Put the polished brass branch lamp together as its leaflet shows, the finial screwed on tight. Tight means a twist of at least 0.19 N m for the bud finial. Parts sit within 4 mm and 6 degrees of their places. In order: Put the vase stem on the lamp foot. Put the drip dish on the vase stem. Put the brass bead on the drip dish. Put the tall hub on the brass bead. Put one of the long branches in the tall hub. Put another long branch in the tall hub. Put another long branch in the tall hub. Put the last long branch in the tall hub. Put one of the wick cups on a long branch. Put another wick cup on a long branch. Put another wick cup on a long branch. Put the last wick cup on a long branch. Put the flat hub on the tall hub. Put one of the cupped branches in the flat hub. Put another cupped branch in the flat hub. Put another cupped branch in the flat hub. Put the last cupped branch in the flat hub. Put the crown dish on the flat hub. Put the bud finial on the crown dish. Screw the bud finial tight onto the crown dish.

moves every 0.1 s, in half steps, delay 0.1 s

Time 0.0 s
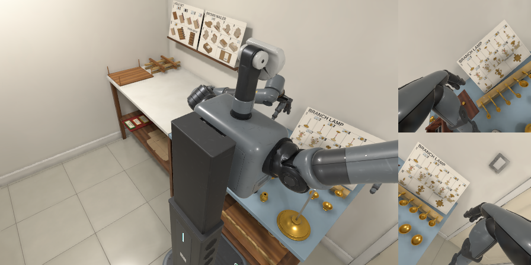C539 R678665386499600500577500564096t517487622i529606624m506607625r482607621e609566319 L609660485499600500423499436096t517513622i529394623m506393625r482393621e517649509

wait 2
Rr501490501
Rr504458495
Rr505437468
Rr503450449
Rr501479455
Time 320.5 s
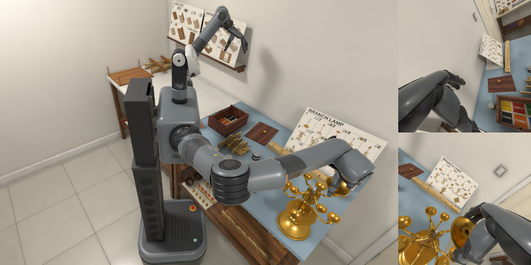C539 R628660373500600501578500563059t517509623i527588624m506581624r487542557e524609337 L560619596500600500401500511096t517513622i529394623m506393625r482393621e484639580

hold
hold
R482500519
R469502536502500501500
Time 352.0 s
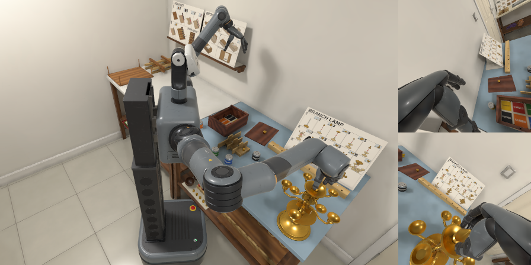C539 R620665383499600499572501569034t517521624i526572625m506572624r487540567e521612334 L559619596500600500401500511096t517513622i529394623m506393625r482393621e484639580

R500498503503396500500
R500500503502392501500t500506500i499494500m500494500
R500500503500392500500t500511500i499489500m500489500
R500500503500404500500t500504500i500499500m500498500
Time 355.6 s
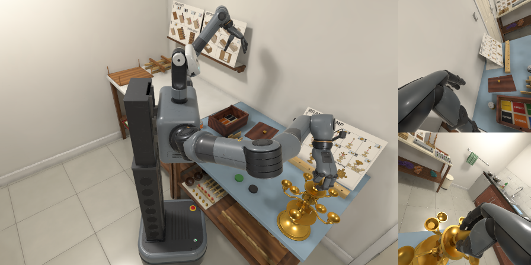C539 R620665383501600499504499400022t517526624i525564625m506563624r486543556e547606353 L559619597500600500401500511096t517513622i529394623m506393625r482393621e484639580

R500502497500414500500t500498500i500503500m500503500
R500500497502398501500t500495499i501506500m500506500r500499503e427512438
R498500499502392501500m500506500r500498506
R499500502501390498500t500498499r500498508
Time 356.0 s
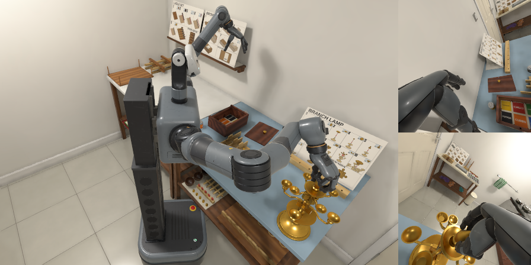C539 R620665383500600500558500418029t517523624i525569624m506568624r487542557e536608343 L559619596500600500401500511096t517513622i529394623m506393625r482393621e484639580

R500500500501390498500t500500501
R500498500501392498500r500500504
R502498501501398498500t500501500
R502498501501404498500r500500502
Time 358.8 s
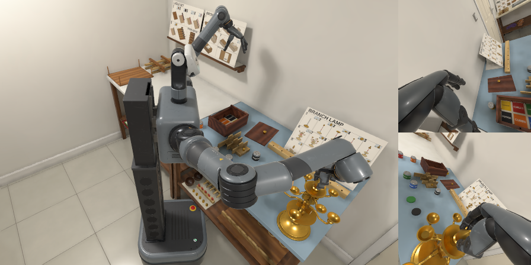C539 R620665383499600500534501594020t517529623i525565624m506564624r487541558e528614336 L559619596500600500401500511096t517513622i529394623m506393625r482393621e484639580

R503502500500590500500
R503500500501588498500
R504502498501588498500
R502502497500592500500
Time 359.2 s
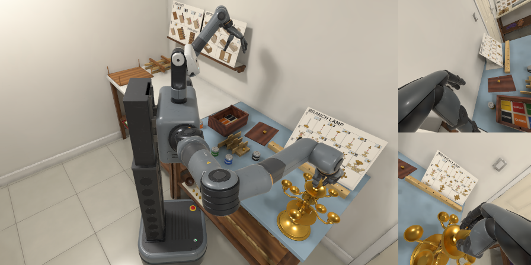C539 R620665384499600500590500543020t517528623i525565625m506564624r487542557e518614332 L559619596500600500401500511096t517513622i529394623m506393625r482393621e484639580

R502502497500596500500e523492510
R502502497500600500500
R502500497498606499500
R502502497497610500500e577478545
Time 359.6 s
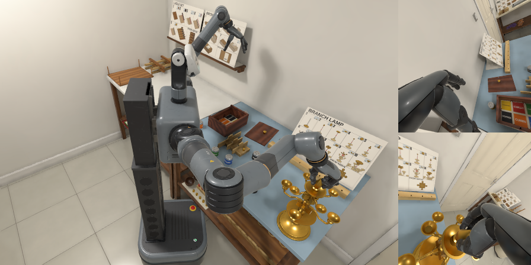C539 R620665384500600501599500484020t517529623i525565625m506564624r487542557e522613334 L559619597500600500401500511096t517513622i529394623m506393625r482393621e484639580

R502500497499610502500
R501500496499610502500
R501500496499606502500e573482565
R501500496499588502500
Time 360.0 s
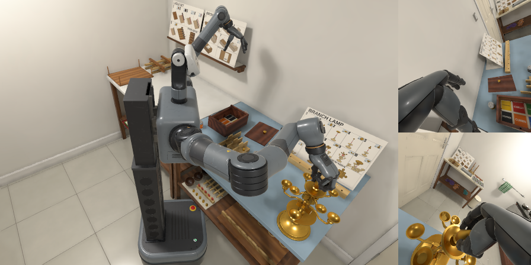C539 R620665384501600501548500412020t517528623i525565625m506564624r487542557e538609344 L559619597500600500401500511096t517513622i529394623m506393625r482393621e484639580

R498500496499564502500t502509498i500496499m500498499
R498500496499534502500t501503500i500499500m500499500
R498500496500506503500t500499500i500501500m500501500
R498500496500478503500i500502500m500502500
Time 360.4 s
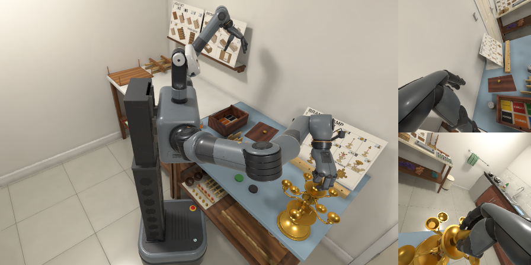C539 R620665383501600499502499400021t517527624i525565625m506564624r487542557e547608353 L559619597500600500401500511096t517513622i529394623m506393625r482393621e484639580

R500500497502454501500t500499500i500502500m500502500
R500502497502424501500t500499500i500503500m500503500
R500502497500402500500t500496500i500505500m500505500r500499501e433508440
R498500499500392500500m500505500r500499505
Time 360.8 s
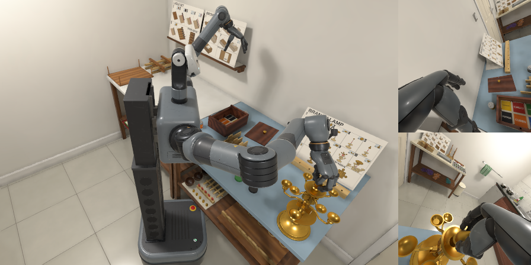C539 R620665383500600500534500406026t517525624i525567625m506566624r487542557e542609347 L559619597500600500401500511096t517513622i529394623m506393625r482393621e484639580

R498498499502390501500t500497499i500503500r500499505
R500500500502390501500t500499500m500502501r500499506
R500500500501392498500r500499505
R502498501501396498500
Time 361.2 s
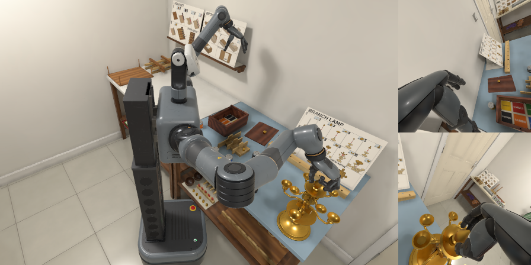C539 R620665383499600500591500459034t517521623i526572625m506571624r487541562e525613336 L559619596500600500401500511096t517513622i529394623m506393625r482393621e484639580

R500498500501402498500r500500502
R501498498503406500500
R501500498503410500500
R503498500503412500500
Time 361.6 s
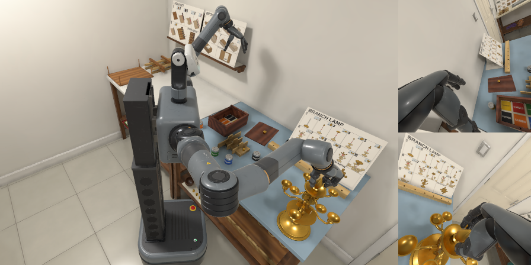C539 R620665383499600500595501531035t517521624i526572625m506572625r487540566e517614332 L559619596500600500401500511096t517513622i529394623m506393625r482393621e484639580

R502498501501412498500e535488517
R500496503501408498500
R500494503503402500500
R500498503502396501500t500502500i500498500m500498500
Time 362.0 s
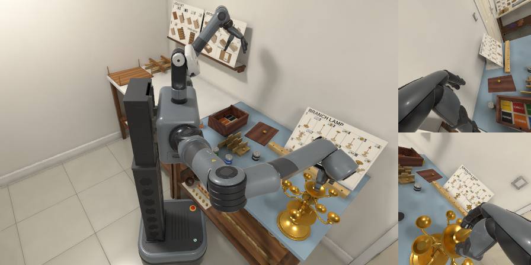C539 R620666383500600499556501583035t517521624i526572625m506572625r487540566e524613335 L559619596500600500401500511096t517513622i529394623m506393625r482393621e484639580

R502498504502392501500t500508500i499493500m500492500
R502498504502392501500t500503500i500497500m500498500e590510560
R499498504502408501500t500506499i500498500m500497499
R499498504502430501500t500503500i500496500m500496500
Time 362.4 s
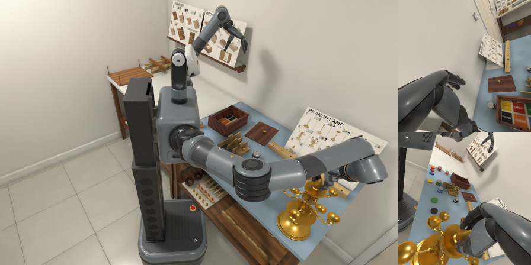C539 R620665383500600500482500598025t517526624i525567625m506567625r487540566e542615345 L559619596500600500401500511096t517513622i529394623m506393625r482393621e484639580

R499498502502460501500t500501500i500495500m500495500
R499498502500484500500t500499500i500495500m500495500
Rt500505499i500499499m500499499
Rt500511497i500497498m500498498r500500498
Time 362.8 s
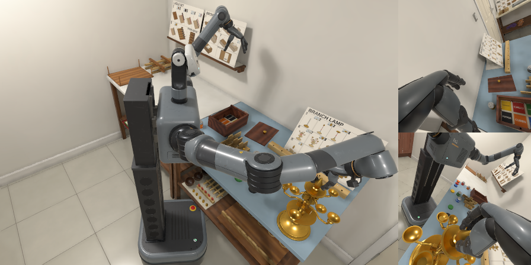C539 R620665383499600500451499587022t517526624i525565625m506564625r487540566e549616351 L559619596500600500401500511096t517513622i529394623m506393625r482393621e484639580

Rt501515496i500495498m500496498r500500497
Rr500500497
R500498503500508500500m500495498r500500497
R500498503500528500500r500500497
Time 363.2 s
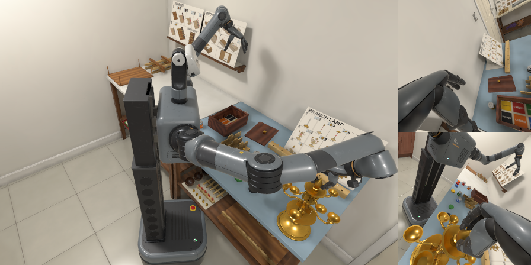C539 R620665383499600500450500587020t517528623i525565624m506564624r487540564e550616351 L559619596500600500401500511096t517513622i529394623m506393625r482393621e484639580

R499498502500554500500r500500497e459490465
R500500500501582498500r500500497
R500498500501602498500e419482444
R501498498501608498500r500501498
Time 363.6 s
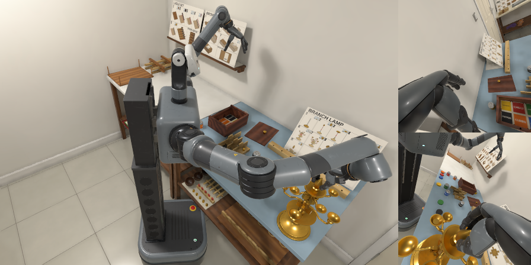C539 R620666383499600500487500599020t517528623i525565624m506564624r487540560e541615344 L559619596500600500401500511096t517513622i529394623m506393625r482393621e484639580

R503500500500606500500
R501500498500600500500
R502500497501594498500r500501499
R504500498501590498500
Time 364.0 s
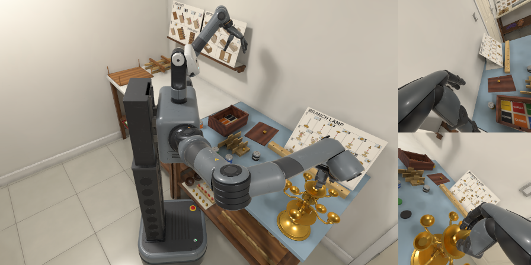C539 R620665383499600499553501585020t517528623i525565624m506564624r487541558e524613335 L559619596500600500401500511096t517513622i529394623m506393625r482393621e484639580

R504500498501588498500
R504500498501588498500
R502500497500592500500
R502500497500596500500e524490511
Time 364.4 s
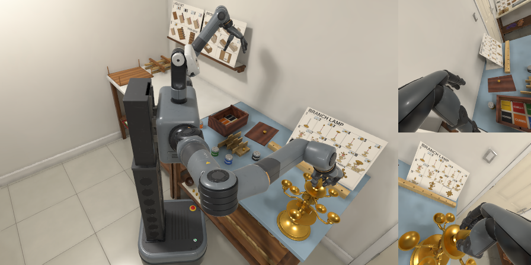C539 R620665384500600501597500526020t517528623i525565624m506564624r487542557e517614332 L559619596500600500401500511096t517513622i529394623m506393625r482393621e484639580

R502500497500602500500
R502500497498606499500
R502500497498608499500
R502500497499610502500e581474556
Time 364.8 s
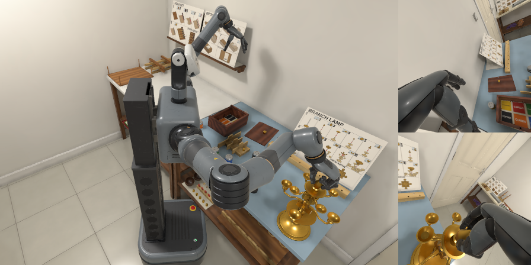C539 R620665384500600501589500454019t517528623i525565624m506563624r487542557e526612336 L559619597500600500401500511096t517513622i529394623m506393625r482393621e484639580

R501500496499610502500
R500500497499604502500
R500498497499586502500e555490556
R500498497499560502500t501509498i500496499m500498499r500501499
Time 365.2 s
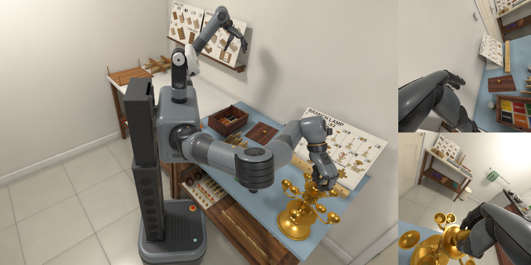C539 R620665384501600500537500407019t516528623i525564624m506563624r487542557e542608348 L559619597500600500401500511096t517513622i529394623m506393625r482393621e484639580

R498498496499530502500t501503500i500499500m500499500r500501500
R498500496502504501500t501500500i500501500m500501500r500499500
R498500496502476501500t501499500i500502500r500499501
R500500497502450501500t501499500i500503500m500503500
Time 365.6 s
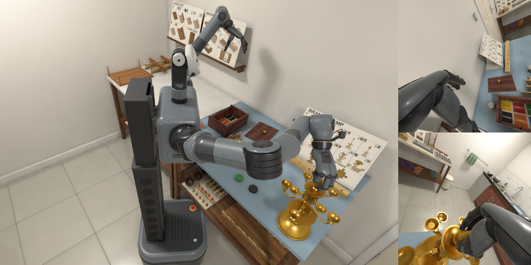C539 R620665383501600499503499400022t516526624i525564624m506563624r486542557e547607353 L559619597500600500401500511096t517513622i529394623m506393625r482393621e484639580

R500502497502422501500t500499499i500503500m500503500
R498502499502400501500t500497499i500505500m500506500r500500502e433512440
R497500500502392501500t500497499i500505500m500505500r500499505
R499500502500390500500t500497500m500504500r500498506
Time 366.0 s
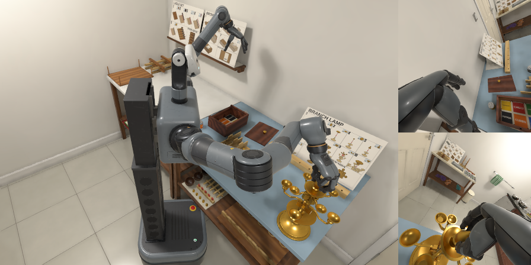C539 R620665383501600500544499410027t517523623i525567624m506566624r487542558e537609344 L560619596500600500401500511096t517513622i529394623m506393625r482393621e484639580

R500502500500390500500t500499501m500502501r500499505
R500502500502390501500t500500501r500500504
R500500500503396500500
R500498500501402498500t500501500r500500502
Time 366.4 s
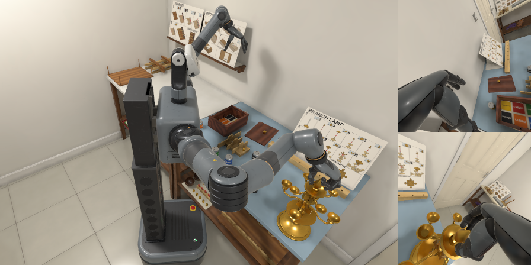C539 R620666383499600500598501479035t517520624i526572624m506572625r487540565e522613334 L559619596500600500401500511096t517513622i529394623m506393625r482393621e484639580

R502498501501406498500
R502498501503410500500
R503498500503412500500e520488510
R502498501503410500500
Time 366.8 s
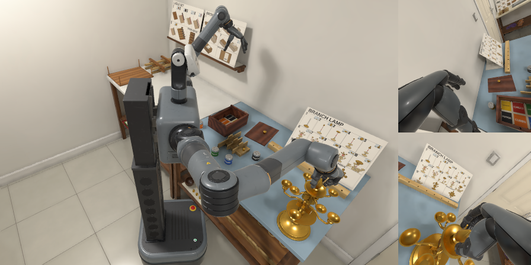C539 R620665383499600499588501547034t517521624i526572624m506572625r487540567e518614332 L559619596500600500401500511096t517513622i529394623m506393625r482393621e484639580

R500496503503408500500
R500498503503402500500
R502498504503394500500t500503500i500499500m500497500
R502498504502390501500t500508500i499493500m500495500
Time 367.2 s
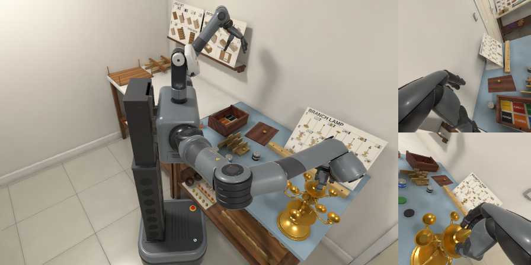C539 R620665383500600499539501592034t517521624i526572624m506572625r487540567e528613337 L559619596500600500401500511096t517513622i529394623m506393625r482393621e484639580

R500500503502392501500t500510500i499490500m500494500
R499500504503410500500t500505500i500496500m500494500
R499500504502434501500t500499500i500501500m500494500
R499498502502462501500t500505498i500498499m500499499
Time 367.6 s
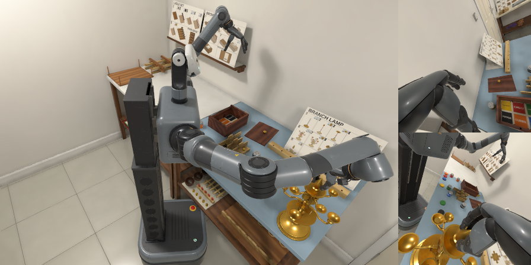C539 R620665383500600500465500594021t517528624i525566625m506565625r487540567e546616347 L559619596500600500401500511096t517513622i529394623m506393625r482393621e484639580

Rt500511497i500495499m500498498r500500497
R499500502
Rr500500497
R498498503500502500500t501509498r500500497
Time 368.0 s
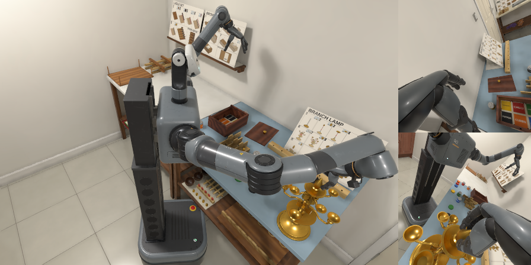C539 R620665383499600500450499587020t517528623i525565624m506564624r487540565e550617350 L559619596500600500401500511096t517513622i529394623m506393625r482393621e484639580

R500498503500520500500t501510498i500496499m500497499r500500497
R500500503500542500500t502512497i500495499m500496499r500500497
R499500502500570500500t502513497r500500497e445484457
R500500500500592500500
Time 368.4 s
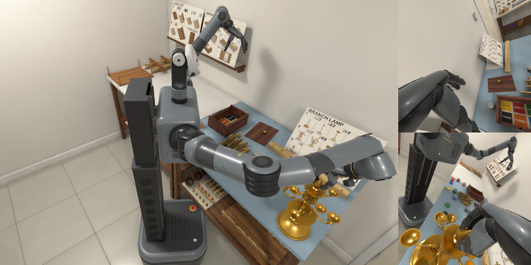C539 R620665383499600500464500593019t516529623i525565624m506564624r487540561e547617347 L559619596500600500401500511096t517513622i529394623m506393625r482393621e484639580

R500500500501602498500r500501498
R500500500501604498500i500494498m500496498r500501498
R502500501501600498500
R503502500500594500500
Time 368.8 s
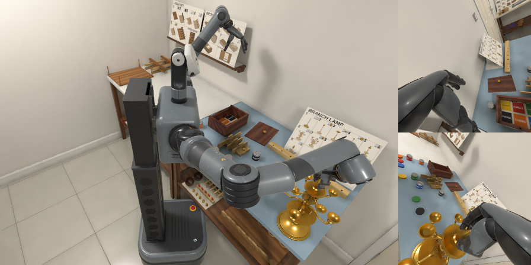C539 R620665383499600500536500593019t517529624i525565625m506564624r487541558e529614337 L559619596500600500401500511096t517513622i529394623m506393625r482393621e484639580

R503500500500590500500r500501499
R503500500501588498500
R503500500501588498500
R504500498500590500500
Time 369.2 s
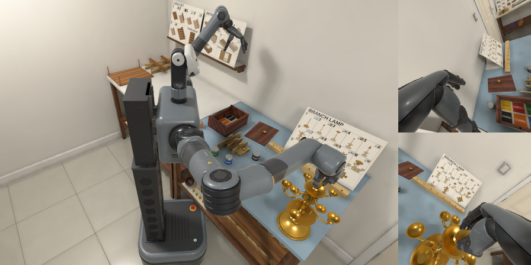C539 R620665383499600500582501557019t517529624i525565624m506564624r487542557e518615332 L559619596500600500401500511096t517513622i529394623m506393625r482393621e484639580

R504500498500592500500
R502500497500598500500e532488515
R502500497498602499500
R502500497498606499500
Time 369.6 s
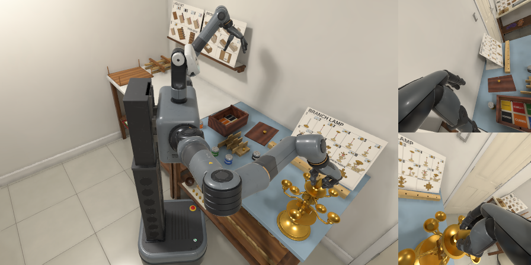C539 R620665384500600501600500494019t517529624i525565624m506564624r486542556e521614333 L559619596500600500401500511096t517513622i529394623m506393625r482393621e484639580

R502500497500606500500
R502500497499606502500e580478557
R501500496499604502500
R501500496499588502500
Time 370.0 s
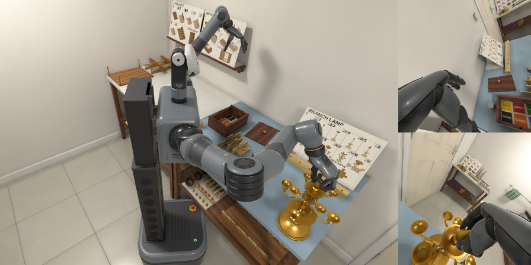C539 R620665384501600501559500419019t517529624i525564624m506564624r486542556e536610342 L559619597500600500401500511096t517513622i529394623m506393625r482393621e484639580

R501500496498564503500t501511497i500496499m500498499
R499500494498534503500t501504499i500498500m500499500
R499500494499510502500t501500500i500501500m500501500
R498500496502484501500t501499500
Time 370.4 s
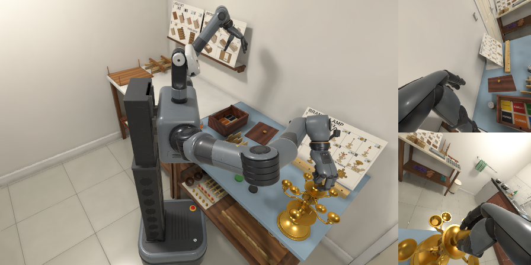C539 R620665384501600500515499401020t516528624i525564624m506564624r486542556e545609350 L559619597500600500401500511096t517513622i529394623m506393625r482393621e484639580

R498500496500460503500t501499500i500503500m500502500
R500502497499432502500t500499500i500503500m500503500e455504460
R500502497500412500500t500495499i501505500m500505500r500500501
R498500499502402501500m500505500r500499505
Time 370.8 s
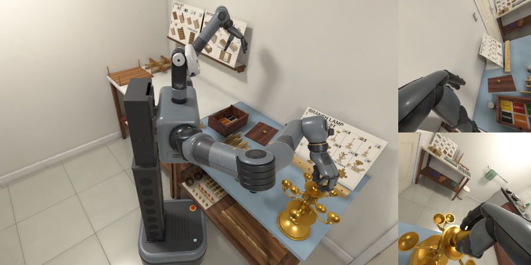C539 R620665383501600499542499409025t517525624i525567624m506566624r486542556e540610346 L559619596500600500401500511096t517513622i529394623m506393625r482393621e484639580

R498500499502400501500i500503500r500499505
R501500498500398500500t500499500m500502500r500499505
R500500500500398500500t500503501i500499501m500499501r500499506
R500500500503400500500t500509501i499493501m500493501r500499505
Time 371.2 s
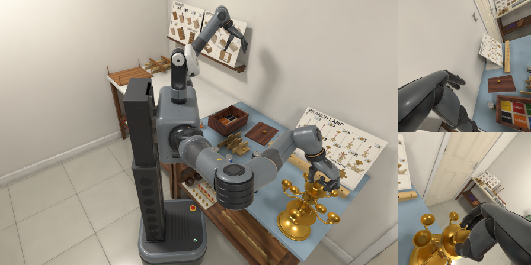C539 R620665383500600500592500460034t517521623i526571624m506571624r487541562e525613335 L559619596500600500401500511096t517513622i529394623m506393625r482393621e484639580

R500500500503404500500t500502500i500499500m500499500
R501498498501420498500t500502500i500497500m500499500
R503498500501438498500t500505500i499494500m500495500
R503498500501464498500t500505500i499494500m500495500
